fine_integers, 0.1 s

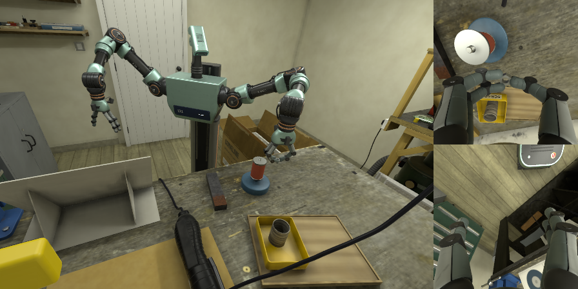R 411 -361 146, 0 0 -100, 0 100 0, 126, tips 0 -75 146, 12 74 147, -12 74 147. L 426 510 171, 0 1 -100, -37 93 1, 8, tips 0 15 129, 12 -13 131, -12 -8 130. Base. Camera 1131 443 636, -82 -23 -52, -30 95 6
41099,-36100,14597,3,-31391,4,12610,0,-7489,14559,1151,7363,14674,-1152,7363,14674,42647,51005,17124,-5870,30847,155,788,0,1464,12907,1152,-1260,13054,-1151,-808,13038,0,0,0

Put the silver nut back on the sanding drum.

41092,-36085,14603,4,-31392,0,12610,0,-7487,14560,1152,7360,14675,-1152,7360,14675,41835,47836,18633,-10373,29664,157,0,0,1071,12773,1152,-798,12799,-1151,-419,12827,2,-4,0
